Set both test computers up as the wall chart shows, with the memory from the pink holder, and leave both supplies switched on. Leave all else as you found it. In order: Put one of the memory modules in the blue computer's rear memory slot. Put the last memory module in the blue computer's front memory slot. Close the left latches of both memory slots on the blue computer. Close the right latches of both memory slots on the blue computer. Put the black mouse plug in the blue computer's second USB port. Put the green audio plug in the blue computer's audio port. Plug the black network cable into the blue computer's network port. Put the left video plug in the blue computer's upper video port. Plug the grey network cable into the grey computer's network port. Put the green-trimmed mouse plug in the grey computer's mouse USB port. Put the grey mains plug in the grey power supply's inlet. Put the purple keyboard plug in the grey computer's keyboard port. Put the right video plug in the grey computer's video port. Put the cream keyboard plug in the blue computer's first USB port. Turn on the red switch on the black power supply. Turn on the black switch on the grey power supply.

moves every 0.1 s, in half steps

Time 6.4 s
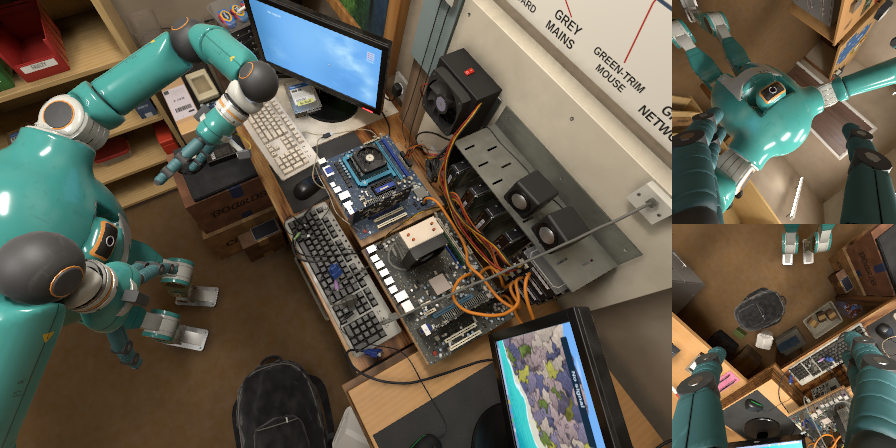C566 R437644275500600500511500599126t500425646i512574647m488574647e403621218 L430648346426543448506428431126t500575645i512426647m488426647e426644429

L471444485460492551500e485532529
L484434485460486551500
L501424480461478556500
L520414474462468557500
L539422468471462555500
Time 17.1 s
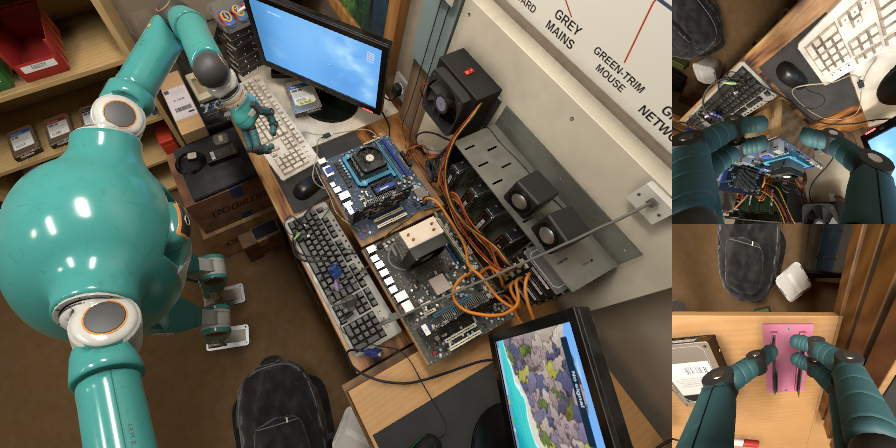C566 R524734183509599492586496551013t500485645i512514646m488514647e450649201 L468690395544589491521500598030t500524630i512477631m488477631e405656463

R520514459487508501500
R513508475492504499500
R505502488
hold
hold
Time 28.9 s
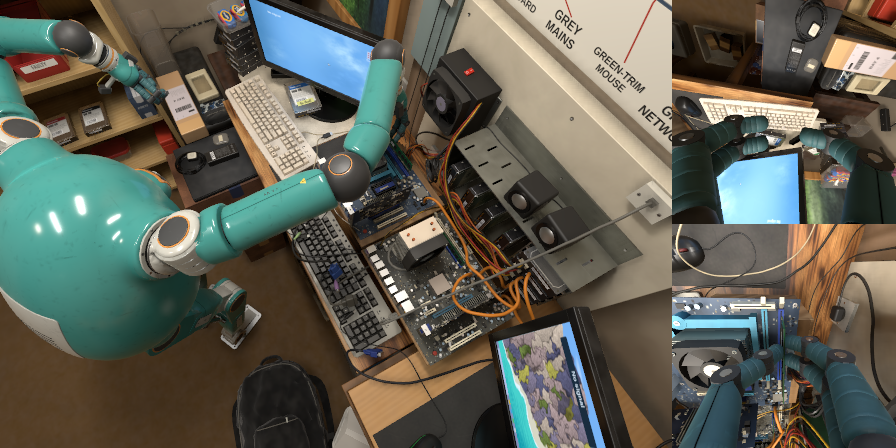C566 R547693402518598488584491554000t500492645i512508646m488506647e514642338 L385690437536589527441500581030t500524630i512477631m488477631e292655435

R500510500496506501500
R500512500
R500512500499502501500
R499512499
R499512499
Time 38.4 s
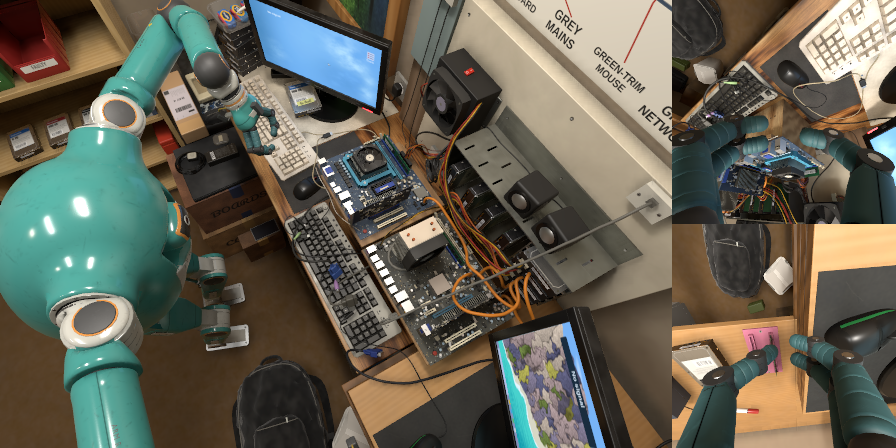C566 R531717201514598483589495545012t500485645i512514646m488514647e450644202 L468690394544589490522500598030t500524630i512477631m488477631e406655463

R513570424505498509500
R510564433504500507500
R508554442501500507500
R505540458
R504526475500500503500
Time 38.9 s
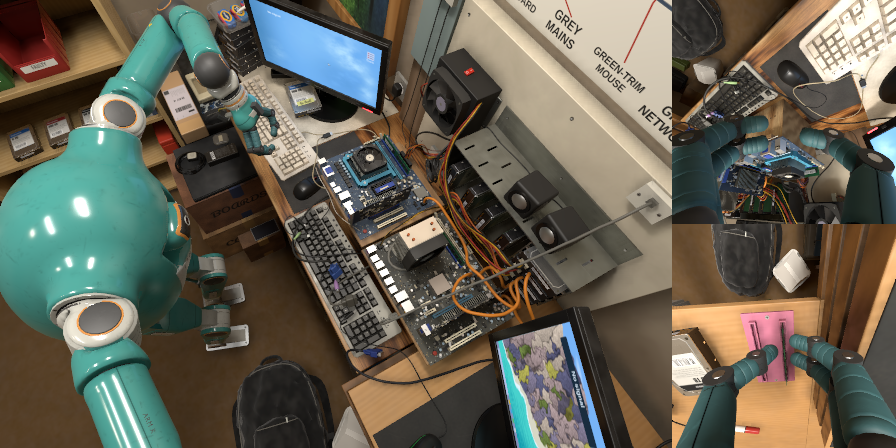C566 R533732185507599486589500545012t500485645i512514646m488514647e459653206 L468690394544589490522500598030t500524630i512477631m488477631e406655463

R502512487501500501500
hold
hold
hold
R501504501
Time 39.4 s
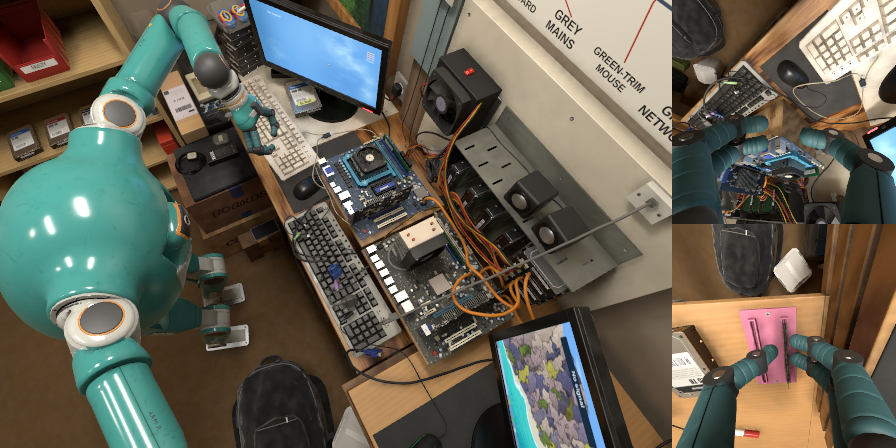C566 R533735183506599487589500545012t500485645i512514646m488514647e460654207 L468690394544589490522500598030t500524630i512477631m488477631e406655463

R501512501499498501500
R503522500497498503500
R504528502497498503500
R503530500
R500528500
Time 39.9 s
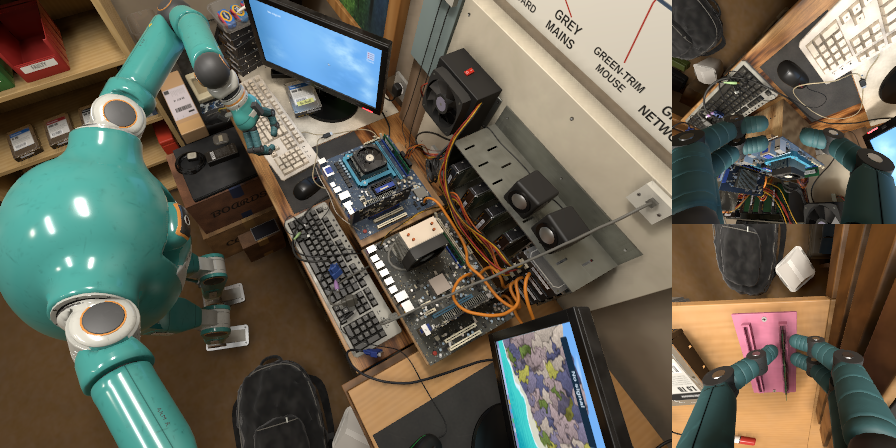C566 R534742183505599485588503547012t500485645i512514646m488514647e463658208 L468690394544589490522500598030t500524630i512477631m488477631e406655463

R500522500
R500514500t500504500i500496500m500495499
Rm500494499
Rt500505500i500495500
Rt500505500i500495500m500495500
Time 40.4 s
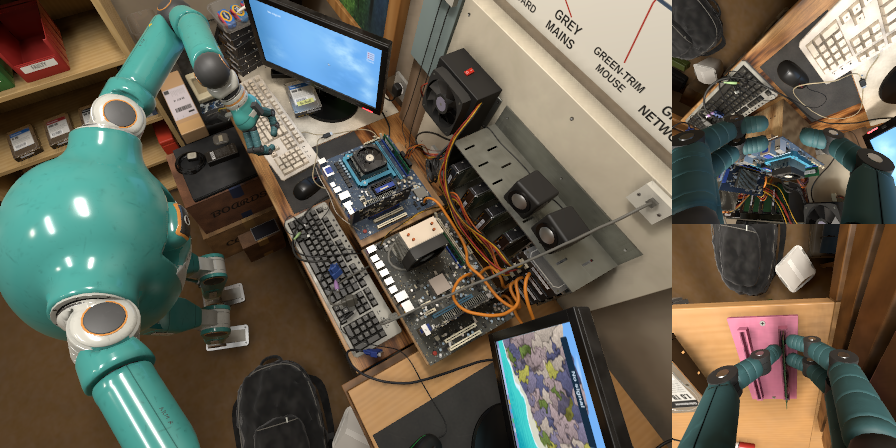C566 R534744183505599485588503547004t500489645i512510646m488509646e463660209 L468690394544589490522500598030t500524630i512477631m488477631e406655463

Rt500504500i500495500m500496500
Rt500499500i500498500m500501500
Rt500515492i500489494m500489494
Rt500529481i500478487m500478487
Rt500538471i500470481m500470481
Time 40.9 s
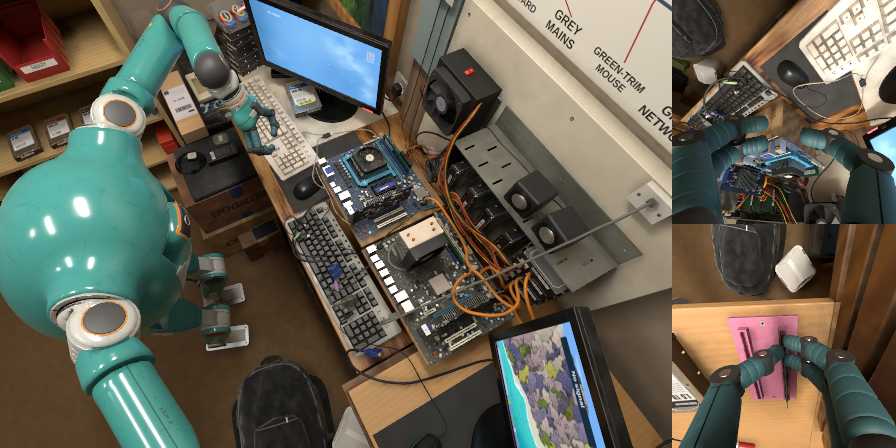C566 R534744183505599485588503547000t500492644i512507646m488507645e463660209 L468690394544589490522500598030t500524630i512477631m488477631e406655463

Rt500536472
R500500500t500535473
hold
Rt500534474
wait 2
R500494500
R500488500
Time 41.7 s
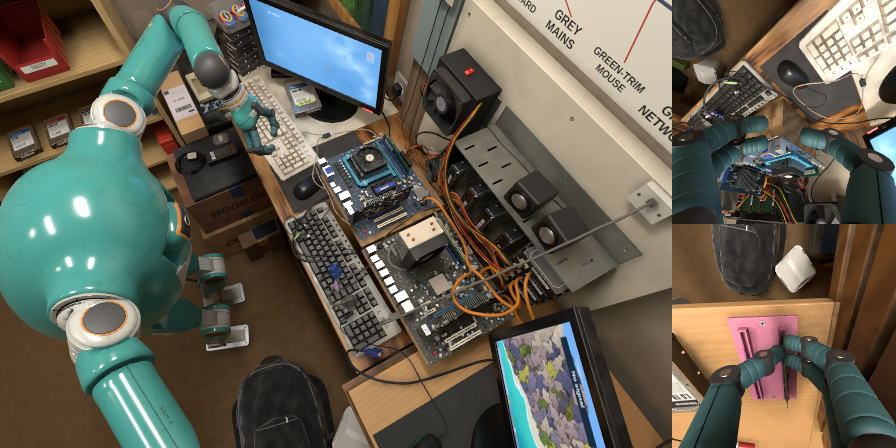C566 R534744183505599485588503547000t500493644i512507646m488507645e463659209 L468690394544589490522500598030t500524630i512477631m488477631e406655463

R500474500
R500462503
R499448511
R494438524501498501500
R487428543504500502500
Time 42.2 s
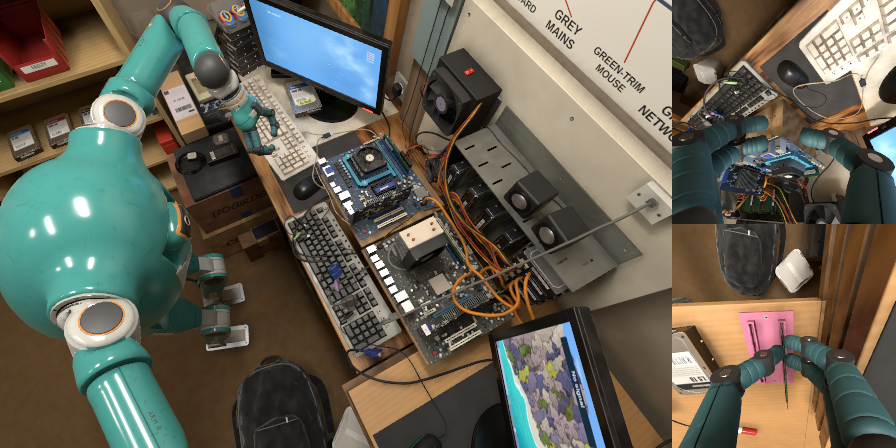C566 R533732186505599486588503547000t500493644i512507646m488507645e460653207 L468690394544589490522500598030t500524630i512477631m488477631e406655463

R483426563507500502500e471456488
R488428577507500502500e479460494
R496432586506500500500
R501438592504498502500
R504438592503498500500
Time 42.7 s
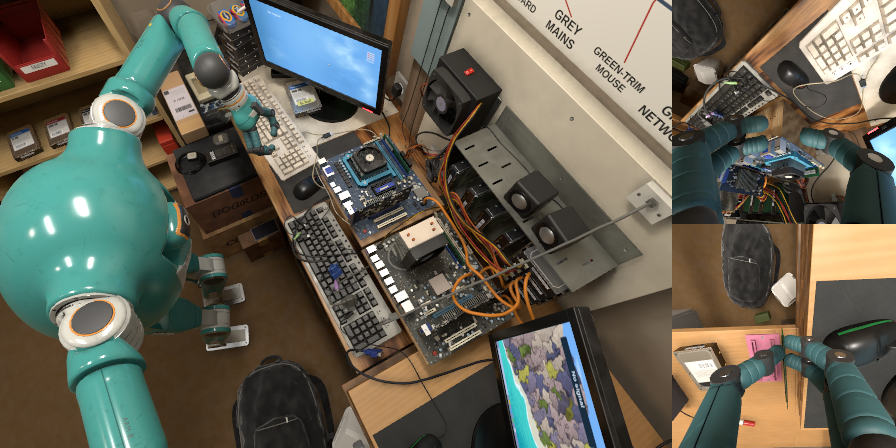C566 R531713207504599491588501548000t500493644i512507646m488507645e455644205 L468690394544589490522500598030t500524630i512477631m488477631e406655463

R504438592500498497500
R501434592499500496500
R499432589496500496500
R497430588495500494500
R493428583494500490500e512472519
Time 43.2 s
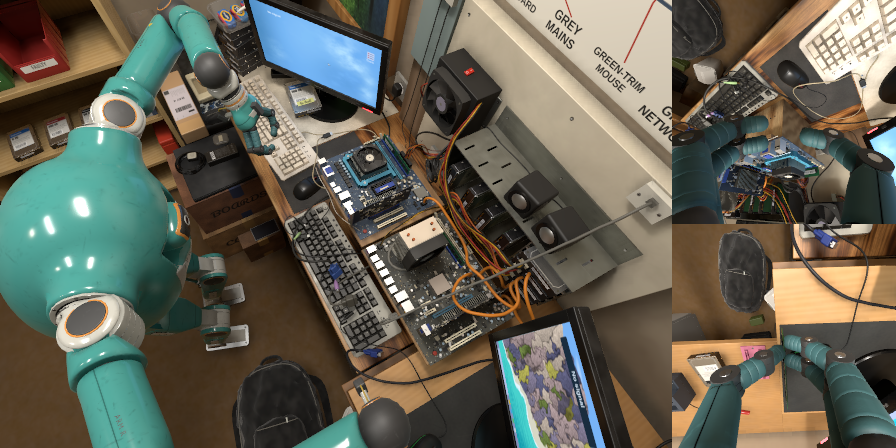C566 R532696230508599489588498548000t500493644i512507646m488507645e458640209 L468690394544589490522500598030t500524630i512477631m488477631e406655463

R488424583491500487500
R484420578490502482500
R481420575489504478500
R479418570489504475500
R476422561489506472500
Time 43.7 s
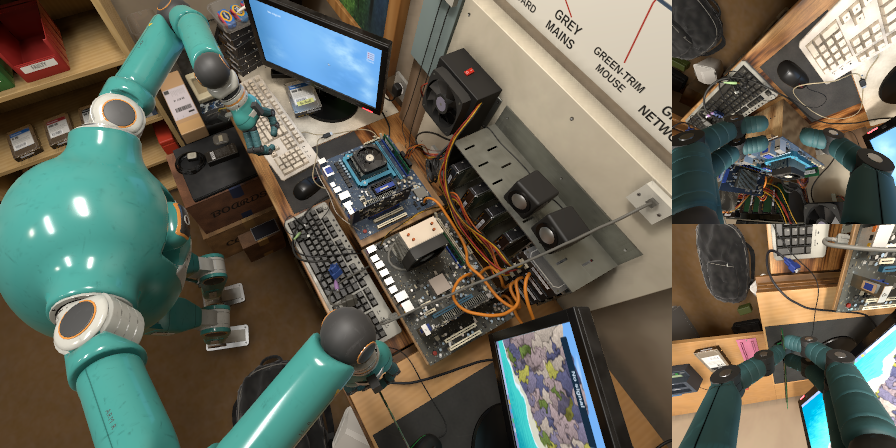C566 R528672253527594478587486547000t500493644i512507646m488507645e461632214 L468690394544589490522500598030t500524630i512477631m488477631e406655463

R479436548490506474500
R484454533494504481500
R493478517498502491500
R498494504
hold
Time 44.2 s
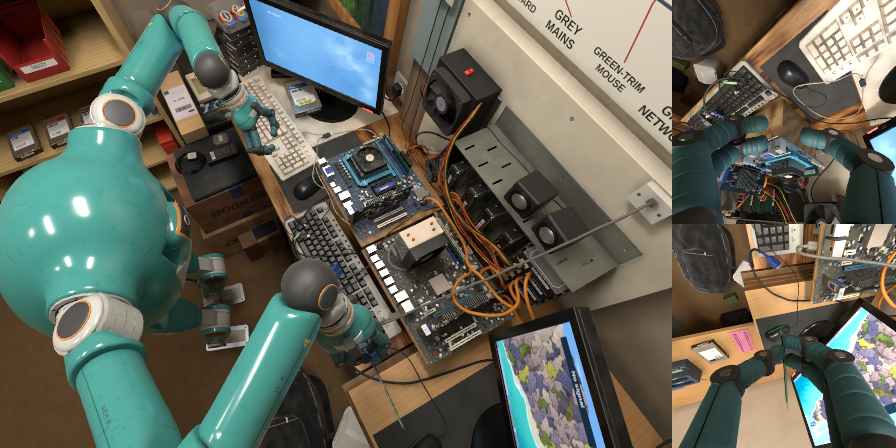C566 R525662261539588472586476545000t500493644i512507646m488507645e462629217 L468690394544589490522500598030t500524630i512477631m488477631e406655463

hold
R500500500
B500500506
Rt500534475i500470481m500470481 B500500516
B500500528
B500500538
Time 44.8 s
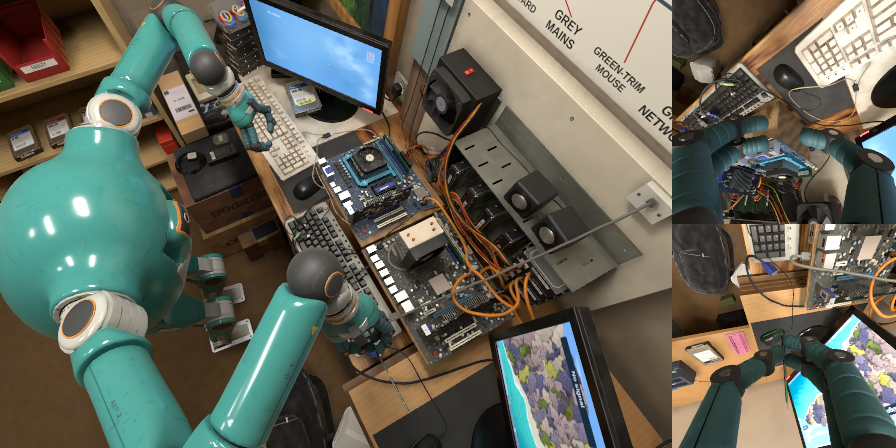C566 R527662268540588474584476549000t500493644i512507646m488507645e467629221 L465690398544589492517500599030t500524630i512477631m488477631e399655464

B500500548
B500500557
R500500500499500499500 B500500564
B500500569
B500500573
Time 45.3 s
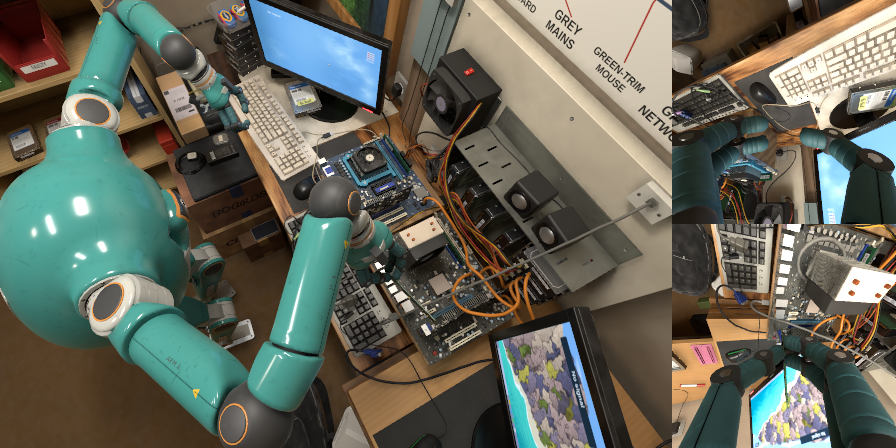C566 R536662302545588483571476566000t500493644i512507646m488507645e487629243 L446690415545589502495500600030t500524630i512477631m488477631e368655465

B500500577
B500500577
B500500576
B500500573
B500500570
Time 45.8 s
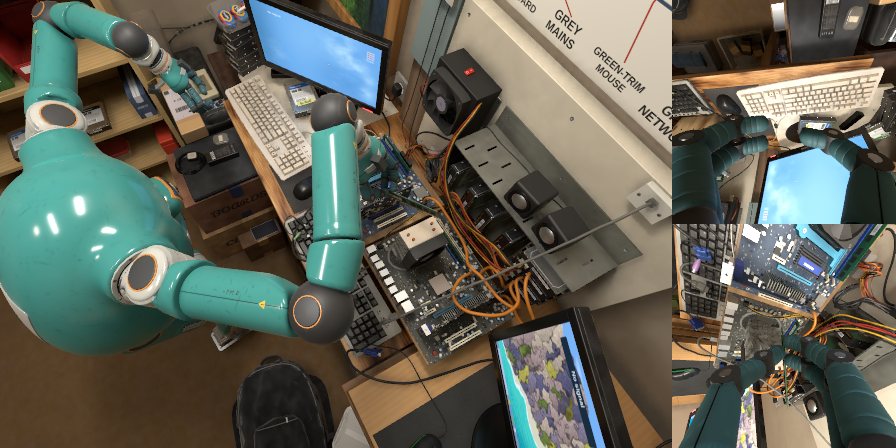C566 R536662348548588497549476584000t500493644i512507646m488507645e506629278 L417690431542589515466500594030t500524630i512477631m488477631e327655455

B500500564
B500500557
B500500547
B500500537
B500500526
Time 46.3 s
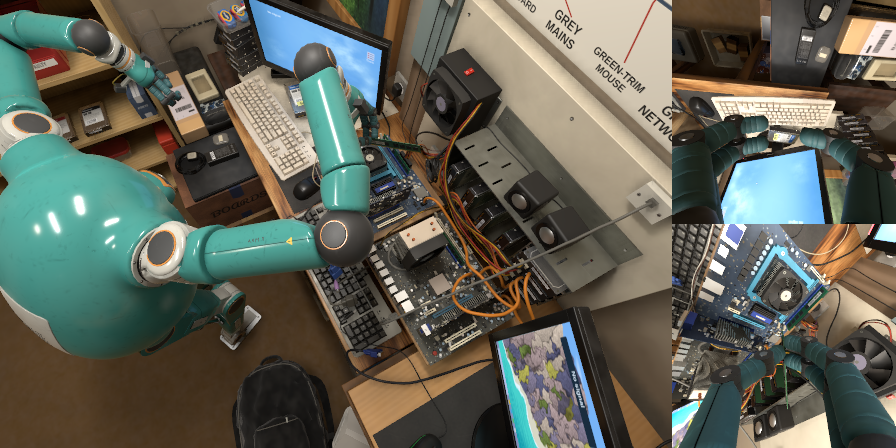C566 R528662378548588506532476592000t500493644i512507646m488507645e513629304 L396690436539589523449500586030t500524630i512477631m488477631e302655442

B500500516
hold
hold
hold
hold
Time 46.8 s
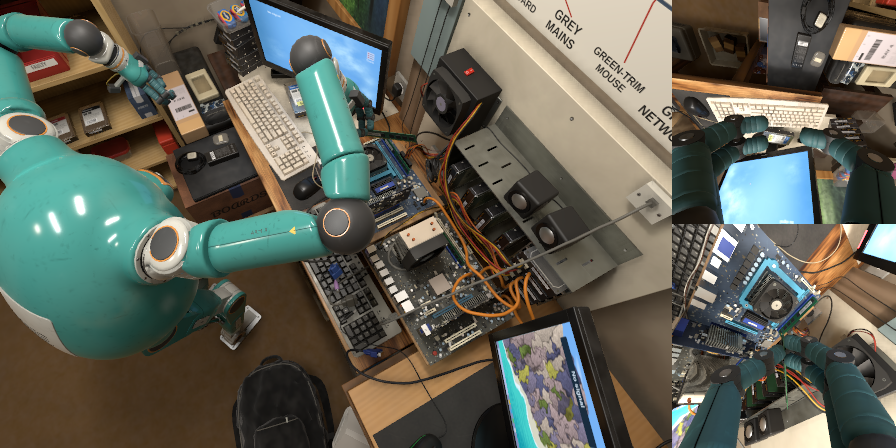C566 R526662383548587508528476593000t500493644i512507646m488507645e513629308 L391690436538589524446500584030t500524630i512477631m488477631e299655440

hold
R504506504500506503500
R509512513501512507500
R516520524503520513500
R522524531506530516500
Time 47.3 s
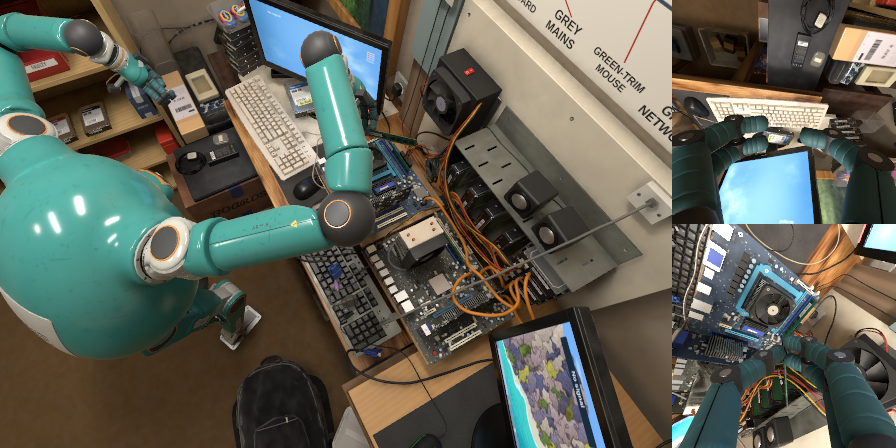C566 R527664386543590505538477590000t500493644i512507646m488507645e513629311 L391690436538589524445500584030t500524630i512477631m488477631e299655440

R529524539506538519500t500533476i500469480
R533526543503544521500
R534530545503546521500
R531538542502544520500
R529552536499540517500
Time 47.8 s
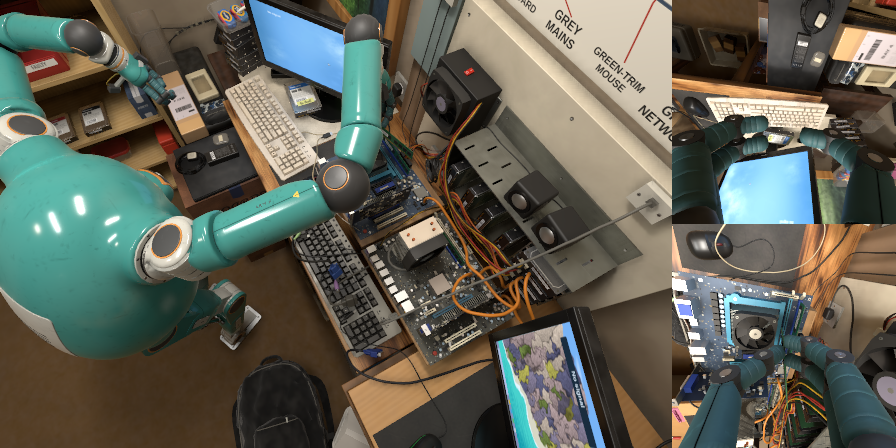C566 R536673397524597494574485566000t500493644i512507646m488507645e512633328 L391690436538589524445500584030t500524630i512477631m488477631e299655440

R525566531499534514500
R520570525499526508500e495526539
R513566518500518506500
R508548512500512503500
R505532506500506503500
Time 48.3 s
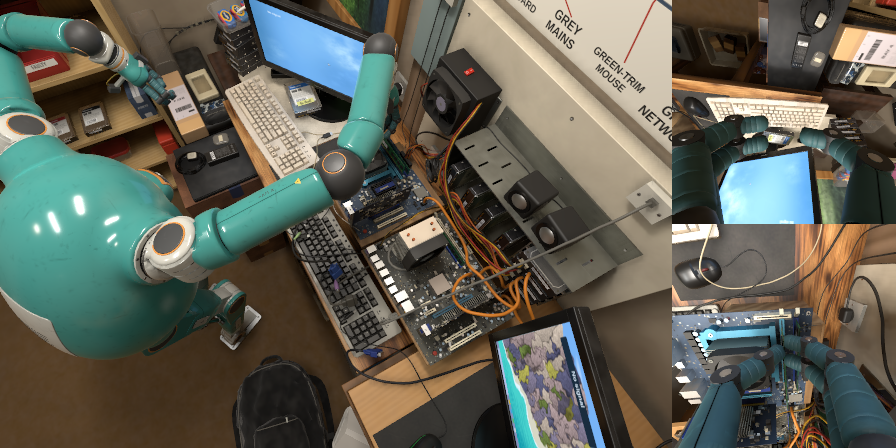C566 R540691403513598488588494547000t500493644i512507646m488507645e511641339 L391690436538589524445500584030t500524630i512477631m488477631e299655440

R503514503
hold
hold
hold
R499502499501502499500
R499506499506502498500
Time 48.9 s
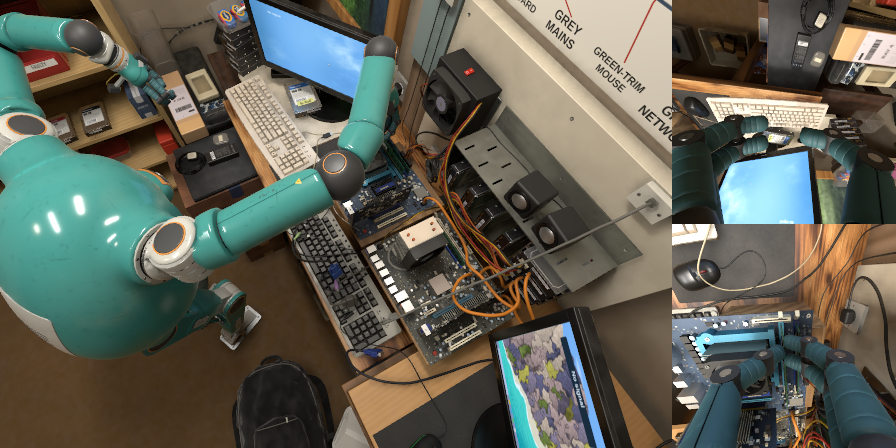C566 R540692403513598489589494546000t500493644i512507646m488507645e511642339 L391690436538589524446500584030t500524630i512477631m488477631e299655440

R499510499507500499500
R500510497
R499512499
R500512500
R500512500
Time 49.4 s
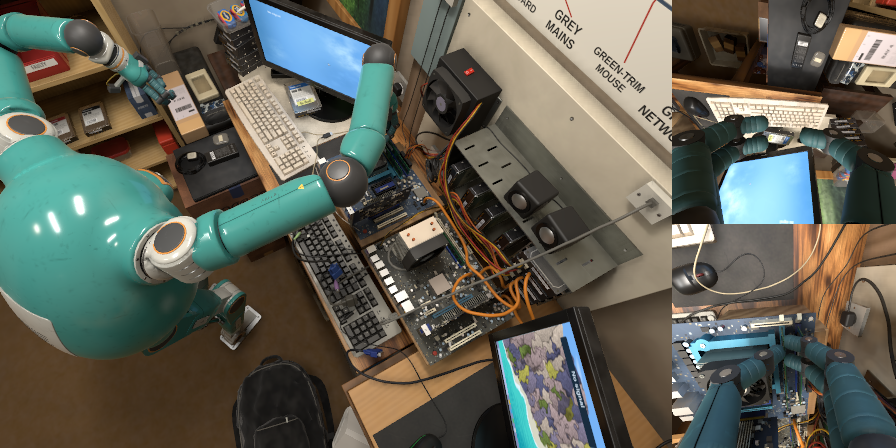C566 R540695403513599492589492546000t500493644i512507646m488507645e513643336 L391690436538589524445500584030t500524630i512477631m488477631e299655440

R500510500
R500510500
R501514499
R501516499
R503520500
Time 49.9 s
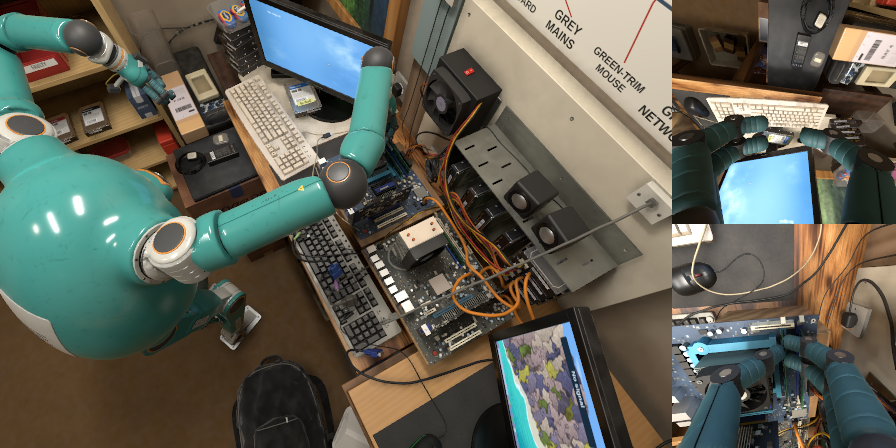C566 R540697403514599492588491546000t500493644i512506645m488507645e513643335 L391690436538589524445500584030t500524630i512477631m488477631e298655440

R504524499
R504528499
R504532499t500535473i500472482m500471482
R504504502500500500500
R504504502497500503500
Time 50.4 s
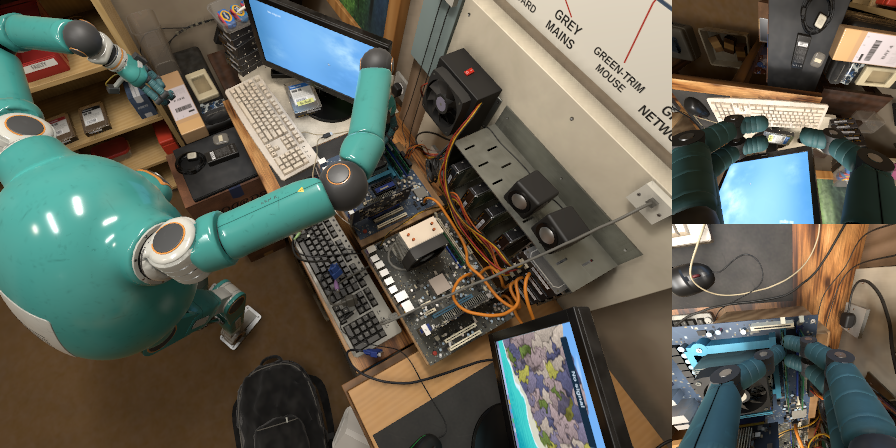C566 R540697403515599494588490546000t500493644i512506645m488507645e513644335 L391690436538589524446500584030t500524630i512477631m488477631e298655440

R504504502
hold
hold
hold
R503504500 L501502501
R503502500499502501500
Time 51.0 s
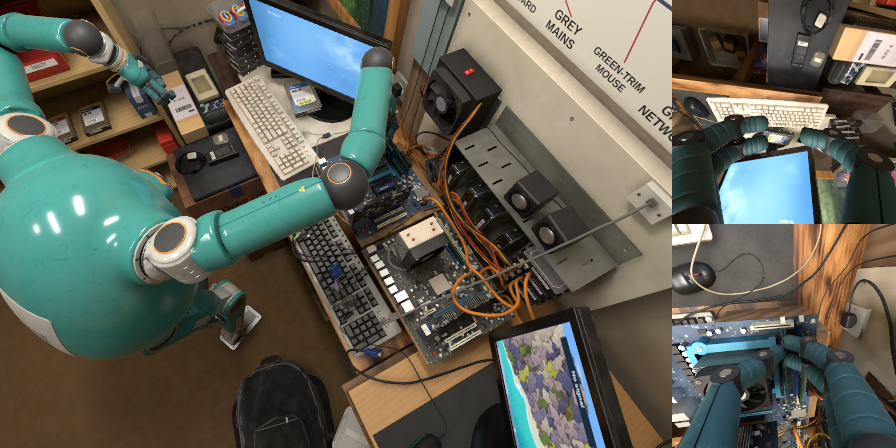C566 R540696403514599493588491546000t500493644i512506645m488507645e513644335 L391690436538589524445500584030t500524630i512477631m488477631e298655440

R503500500
R503498500
hold
hold
R500500500500500500500
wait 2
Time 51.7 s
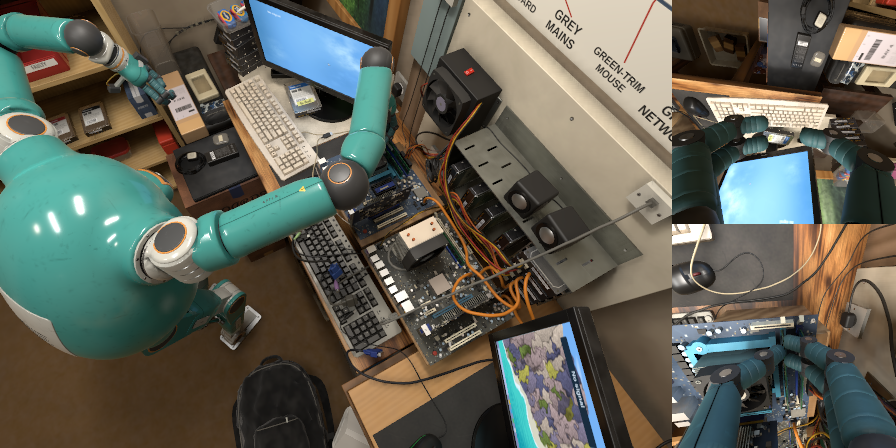C566 R540696403515599492588490547000t500493644i512506645m488507645e513643335 L391690436538589524445500584030t500524630i512477631m488477631e298655440

hold
R500500500500500500500
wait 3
Rt500526483i500479488m500478488
Rt500508496i500494497m500493497
Rt500499500i500501500m500501500
Rt500498500i500502500m500502500
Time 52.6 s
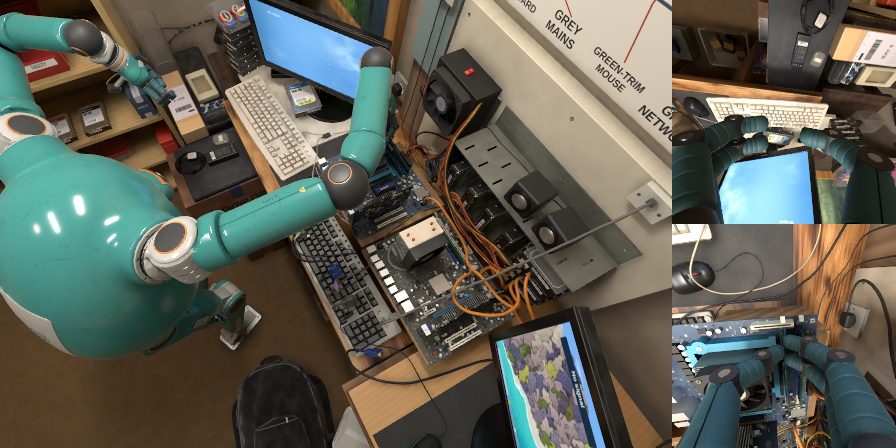C566 R540696403515599493588490547000t500491644i512507646m488509646e513643335 L391690436538589524445500584030t500524630i512477631m488477631e298655440

Rt500497500i500504500m500503500
hold
hold
Ri500504500
R501500501
R504492502499502501500i500504500
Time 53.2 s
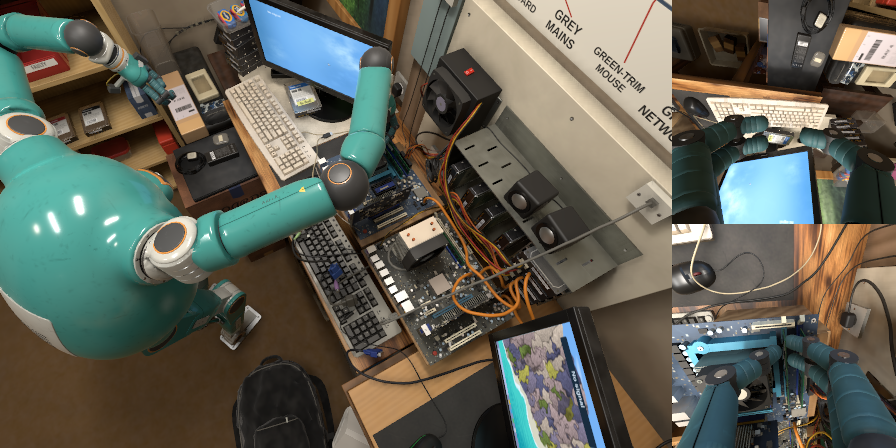C566 R539696403515599493588490547004t500489644i512509645m488511646e513643335 L391690436538589524446500584030t500524630i512477631m488477631e298655440

R504482502500502503500i500504500m500501499
R501470504500498503500i500504501
R499464508498490504500t500498500m500501500
R496464517500480506500t500497501m500502501
R493474525501470510500t500497501
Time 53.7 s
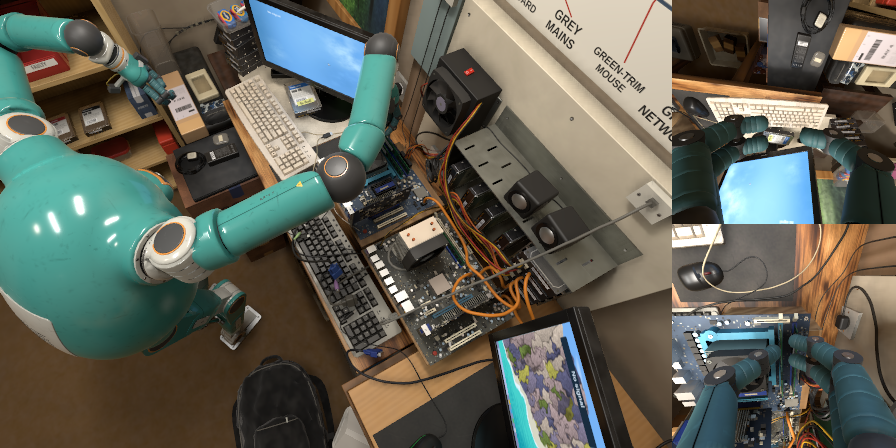C566 R540689404512599493586493551008t500488644i512513646m488512645e511641338 L391690436538589524445500584030t500524630i512477631m488477631e298655440

R489490533501460513500
R489506539502454514500t500498501m500501501
R489518536503454513500
R491522529504462510500
R494520521504472507500i500501501
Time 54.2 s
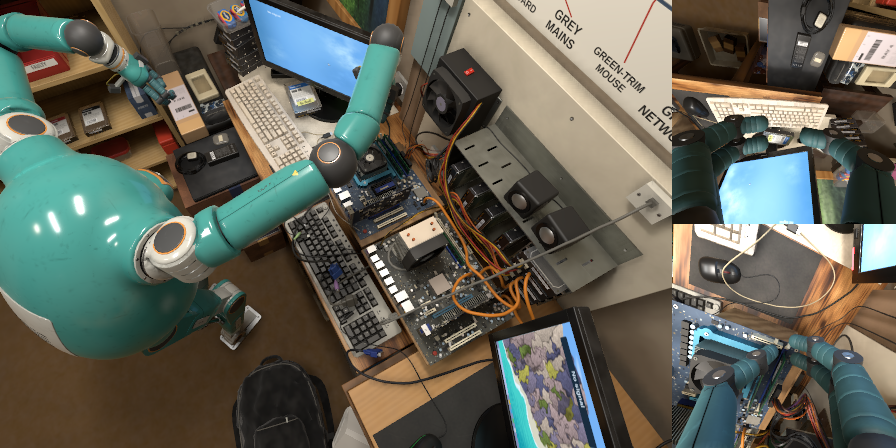C566 R537690414501600498558501581012t500485646i512513646m488514647e507644347 L391690436538589524445500584030t500524630i512477631m488477631e298655440

R496516514503482503500
R498508507501492501500
hold
R500500500
hold
R500502500t500504500i500495500m500496500
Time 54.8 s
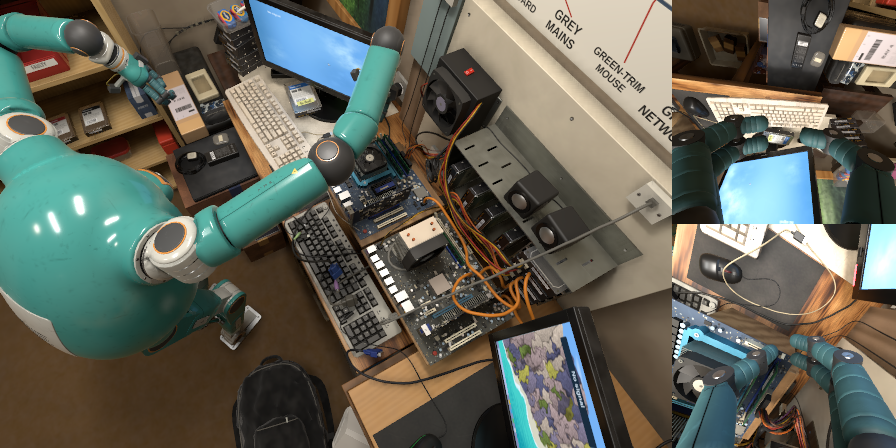C566 R536692416499600499551501586013t500485646i512515647m488514647e507645349 L391690436538589524446500584030t500524630i512477631m488477631e298655440

R500508500t500510496i500492497m500492497
R501518499t500504500i500496500m500496500
R500530497t500510496i500491497m500492497
R499538499499500501500t500518491i500485494m500486494
R500532500t500497502i500502501m500502501e501508499
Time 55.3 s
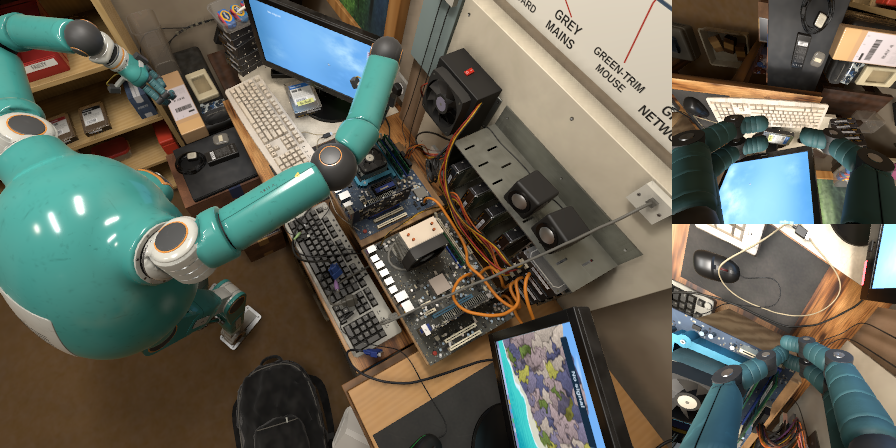C566 R536699416499600499551502586000t500497642i512504644m488504644e508648348 L391690436538589524445500584030t500524630i512477631m488477631e298655440

R500524500
R502514496t500492503
R503512492t500496501
R506504489
R508494485
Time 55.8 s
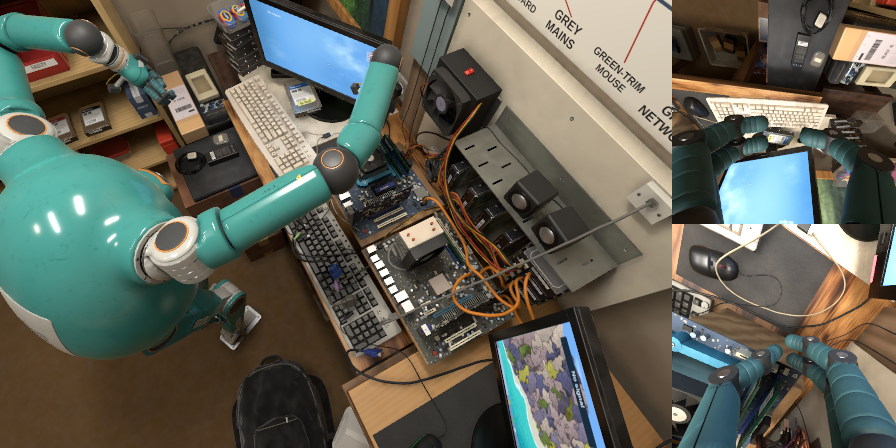C566 R537702414499600499551502586003t500490645i512510647m488510646e509649346 L391690436538589524445500584030t500524630i512477631m488477631e298655440

R510490481500494500500
R511490482500490500500
R511492485500492500500
R511496485500502500500t500497501
R511500488499518499500
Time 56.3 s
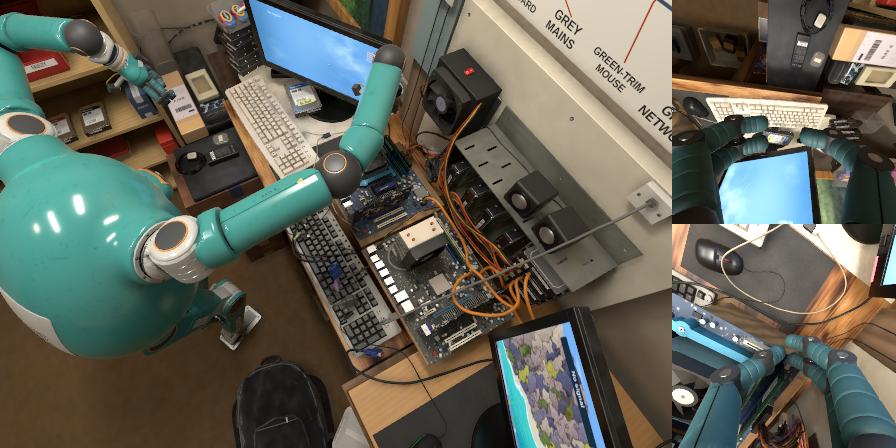C566 R537700412499600500549501587000t500493644i512510647m488510647e511648343 L391690437538589524445500584030t500524630i512477631m488477631e298655440

R509502489497530500500t500494503
R509502489497536500500t500493503
R506502489497536500500t500492504m500499500
R505502490499530499500t500491503
R505502493499520499500t500492503m500496499
